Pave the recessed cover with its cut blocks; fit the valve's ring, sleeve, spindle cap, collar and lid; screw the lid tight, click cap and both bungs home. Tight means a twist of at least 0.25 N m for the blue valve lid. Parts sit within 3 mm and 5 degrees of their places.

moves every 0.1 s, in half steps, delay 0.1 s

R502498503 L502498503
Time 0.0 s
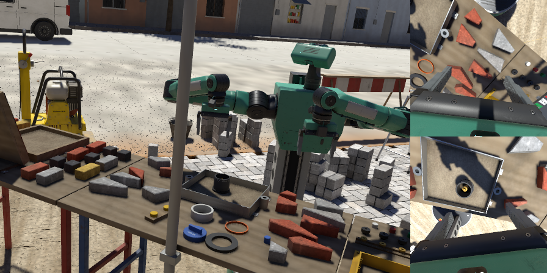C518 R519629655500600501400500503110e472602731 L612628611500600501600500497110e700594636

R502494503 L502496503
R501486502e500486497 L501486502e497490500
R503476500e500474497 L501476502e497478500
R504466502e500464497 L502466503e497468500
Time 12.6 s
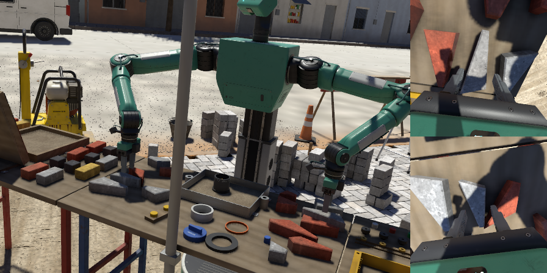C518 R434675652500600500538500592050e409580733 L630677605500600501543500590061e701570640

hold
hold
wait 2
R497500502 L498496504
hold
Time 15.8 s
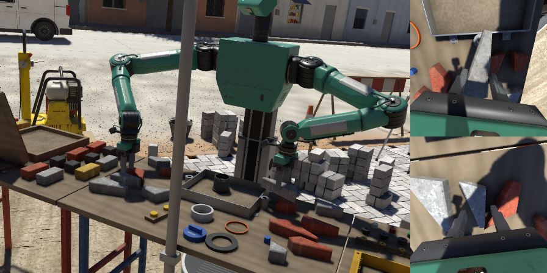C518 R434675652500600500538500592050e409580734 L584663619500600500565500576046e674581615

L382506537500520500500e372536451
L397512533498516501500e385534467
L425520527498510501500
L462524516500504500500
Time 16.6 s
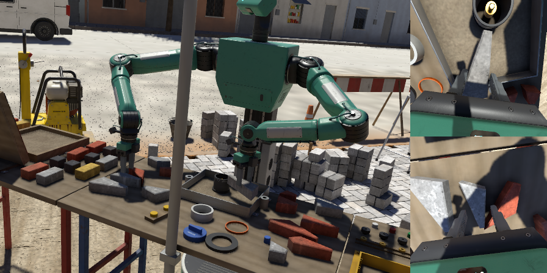C518 R433675652500600499538501592050e409580734 L553669628500600500576500564046e640592603

hold
hold
hold
L506494501
hold
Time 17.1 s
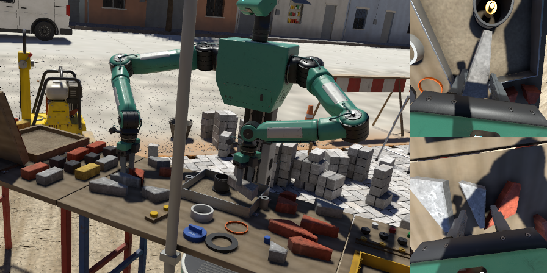C518 R433676652500600499538500592050e409580734 L553669628500600500576500564046e640592603

hold
L501496502
hold
R503508500 L501504502
R506524498 L503520500
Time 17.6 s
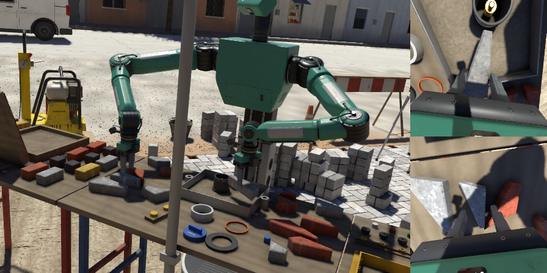C518 R433676652500600500538500592050e409580734 L553669628500600500576500564046e641592603

R506534495503500500500 L503534500
R506532498 L503540500
R503520500 L504534502
L506524501
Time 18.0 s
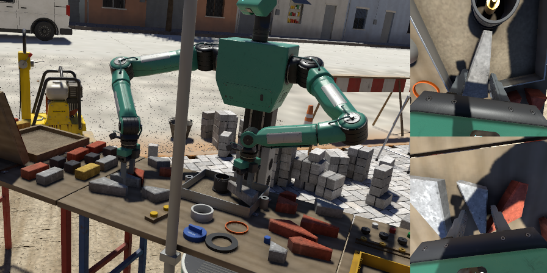C518 R434682651500600501538499592050e410583730 L553676628500600500576500564046e640596604

R501500504498500501477 L504512502
hold
R501498502
hold
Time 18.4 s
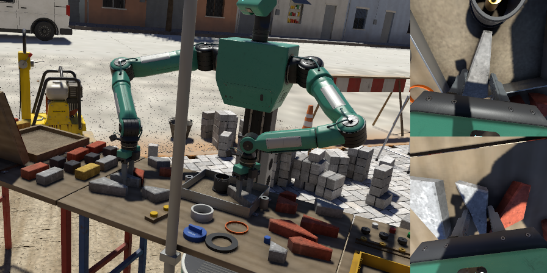C518 R434683651499600500538500592038e410584731 L554681628500600500576500564046e640598605

L503498500500500500510
L503498500500500500507
hold
hold
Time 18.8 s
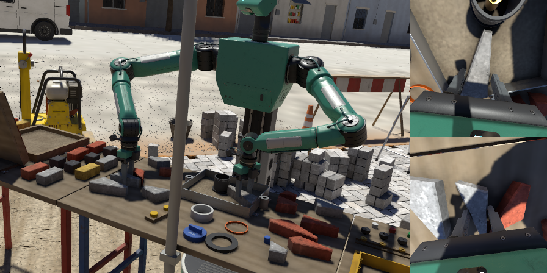C518 R434683651500600501538500592038e410584730 L554681628500600500576500565053e640598605

R503484500 L503490500
R503460500 L505472496
R503434500 L517460482498500501500
R506416501 L536462458
R522420496500494500500 L556472432500496500500
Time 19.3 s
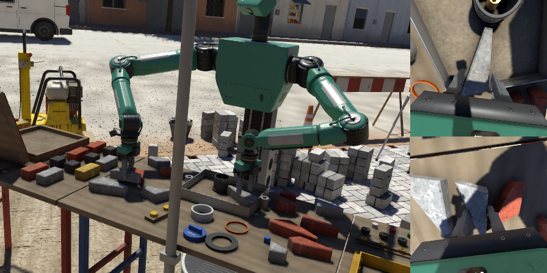C518 R434676651500600500538500592038e409581732 L555676626500600500576500564053e642595604

R550440487500484500500 L571482411500494500500
R581460478500468500500 L578492401500494500512e569460515
R608474470500450500500 L578496398500494500500
R623484467500436500500e523502415 L578498401500494500500
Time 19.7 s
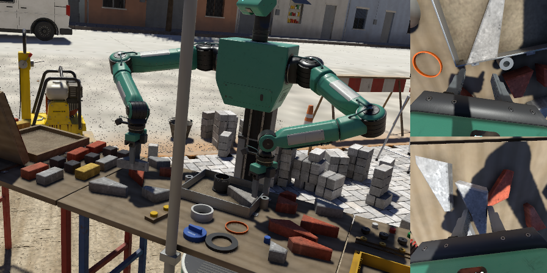C518 R444663649500600500525500597038e409577730 L569672608500600500574500567053e658586607

R627488469500428500500e530502407 L578498401500494500500
R627490469500422500500e537506404 L578502401
R624492468500418500500e545504400 L573508407499496498500
R627492469502416499500 L559514425499496498500
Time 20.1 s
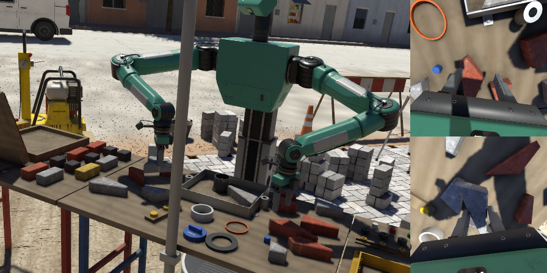C518 R471661641499600500473500596038e415578711 L585672585500600500572500570065e668581611

R624490468502416499500 L536522452
R625492470499416498500 L521520474
R623492470499422498500
R624492471500426500500
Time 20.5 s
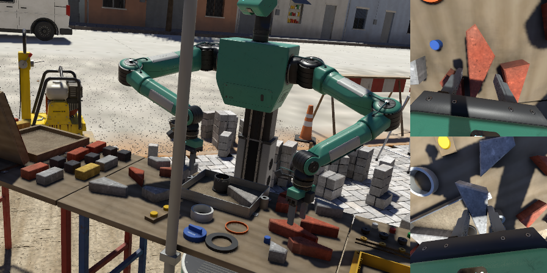C518 R499660634500600501420499560038e428579689 L595677573500600500570500571065e670581612

R621496471498432501500
R609506475499444498500
R590518479499458498500
R556528488499476498500
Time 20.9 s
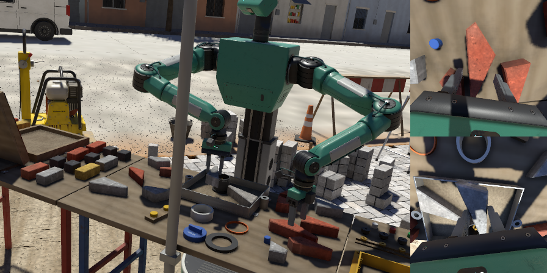C518 R523660628499600501401499517038e447580671 L595677573500600500570500571065e670581613

R523536497
R504530502499498498500
R498514504
hold
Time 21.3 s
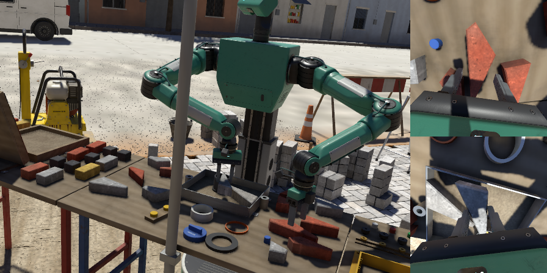C518 R534668625500600501400500501038e454585667 L595677573500600500570500571065e670581612

hold
hold
hold
R497494502 L498498504
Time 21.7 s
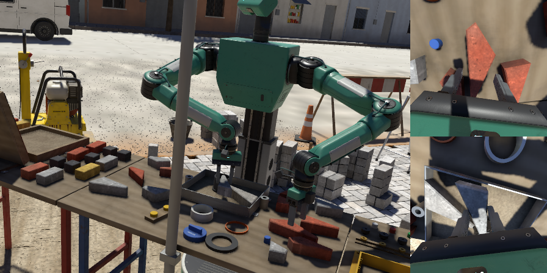C518 R534669625500600500400500501038e454585667 L595677573500600500570500571065e670581612

L496498505
hold
hold
L500496503
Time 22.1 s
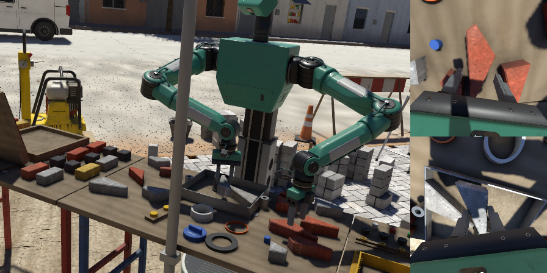C518 R534668625500600500400500501038e454585668 L595677573500600500570500571065e670582612

hold
R500506503 L500506503
R501522504498500501500 L500520503
R500534503 L500528503
R498540501 L500528503
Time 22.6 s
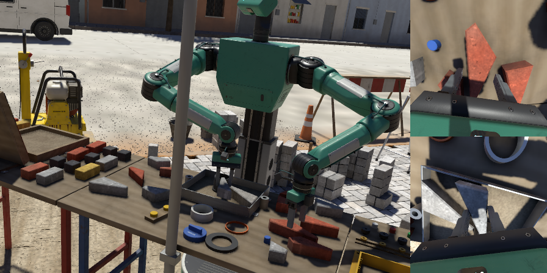C518 R534672626500600500400500501038e455587668 L595680573500600500570500571065e669582612

R497538502 L498518504
R500526503 L498506504
R500512503 L500498503500498500475
R500502503
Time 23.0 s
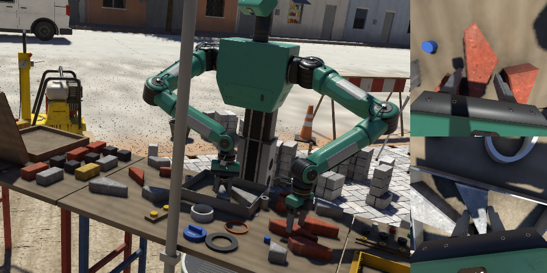C518 R534680625500600500400500501038e457591668 L594683573500600500570500571065e668585612

hold
hold
R500500503500502500510
R500500503500502500508
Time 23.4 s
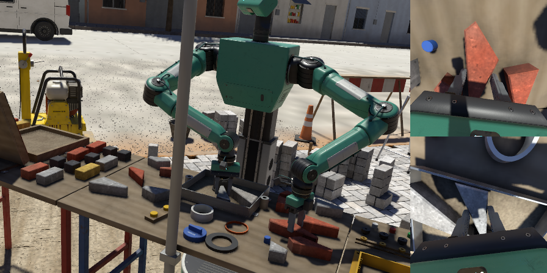C518 R534680625500600500400500501039e457592668 L595683573500600500570500572050e668585612

R500498503500500500500
hold
R497488502 L500486503
R494474502 L500464503
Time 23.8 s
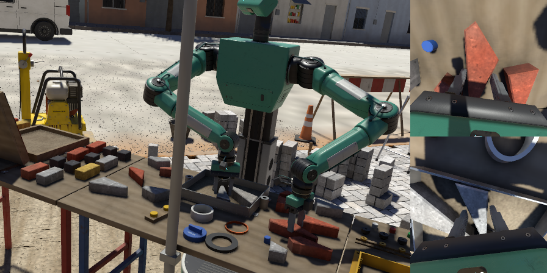C518 R534680625500600500400500502046e457592668 L595683573500600500570500572050e668585612

R477464503500510500500 L497438502
R451464505500526500500 L495418504
R425472504500548500500 L490418513498494501500
R411482502500566500500 L473438528498480501500
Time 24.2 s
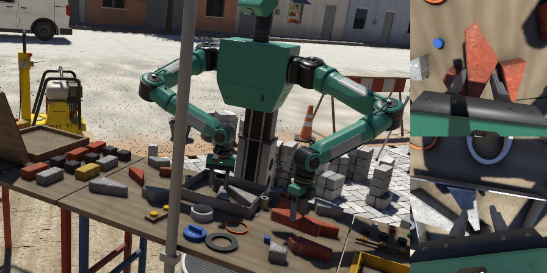C518 R528674625500600500401499511046e452588670 L595673573500600500570500572050e671580613

R408490502500576500522 L457460540500460500500e487492490
R414496503500578500500 L448474550501438502500e476500485
R420498501500578500500 L444484555501424502500e475510487
R423498501498580501500 L446488554500420503500e469516486
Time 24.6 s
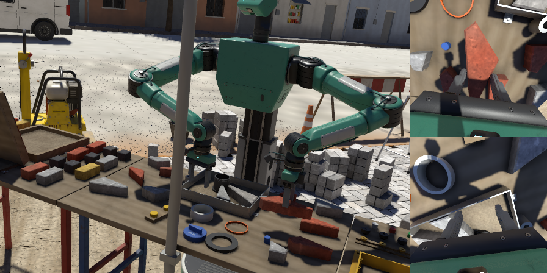C518 R507672625500600501426499567068e439587680 L585663582500600500538500592050e670578612

R421498502498580501500 L450492550498418501500e469516486
R421498502499578498500 L454494548500418500500e468520487
R418500502500580500500 L454494548500418503500e466520488
R417500503500580500500 L455494547500420503500e467520490
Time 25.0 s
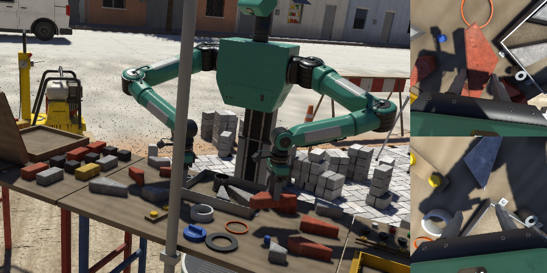C518 R489671624500600500478500598068e430588690 L574663592500600500477500597050e664582609

R414502503498578501500 L456494544500420503500e464522489
R406506501498574501500 L454494545500418503500e463526491
R420512503500556500500 L455494547501418502500e461528492
R443518501500534500500 L454496548501416502500e456528491
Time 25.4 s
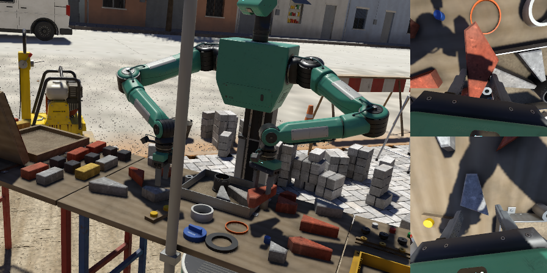C518 R470673624500600500535500594068e424589699 L564663602500600500425500566050e657587607

R471516502498514501500 L454496548500418500500
R490506503498504501500 L452498549498418501500
L449500552498420501500
R502498503500500500500 L445508557500422500500
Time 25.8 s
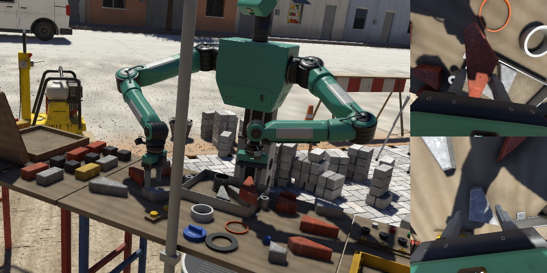C518 R464676624500600500545500590068e422590703 L554663612500600500400500508050e648594606

L450514550501436502500
L467520535498460501500
L483516518498480501500
L496506508
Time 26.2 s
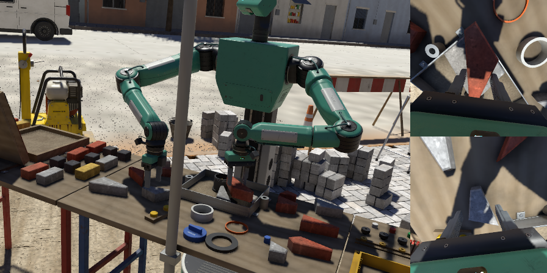C518 R464676624500600500545500589068e422590703 L544668621500600500405500469050e637603607

hold
hold
hold
L500494503499498498500
hold
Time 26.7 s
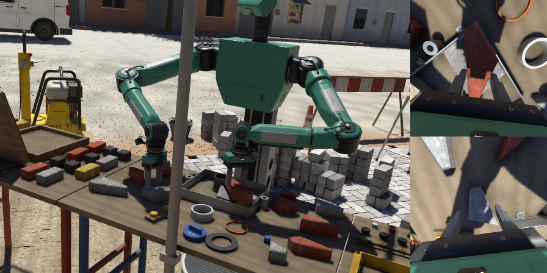C518 R464676624500600500545500590068e422590703 L544669622499600500406499467050e636604607

R501498502
hold
hold
R504514502 L502508503503500500500e500500500
R504532502 L501524504506500501500e500506503
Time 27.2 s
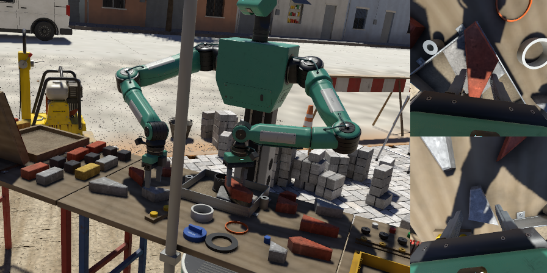C518 R464676624500600500545500590068e422590702 L544668622500600500406500466050e636605607

R502534503 L502532503e499512506
R500526503 L503532500e498514507
R500512503 L501522502e498510504
R502502503500500500475 L501512502e497506502
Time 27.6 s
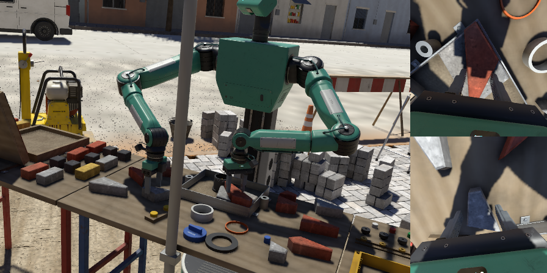C518 R464683624500600500545500590068e424593702 L544676622500600503406500466050e636607608

L501504502e497502500
Le497500500
L501494502
L501496502500500500510
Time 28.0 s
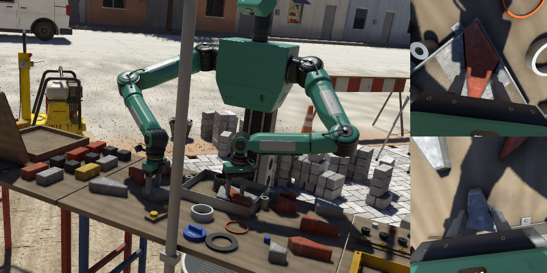C518 R465683624500600500545500590053e424594702 L544678622500600502406500466050e636608609

L502498503500500500508
hold
hold
R501494502 L503496500
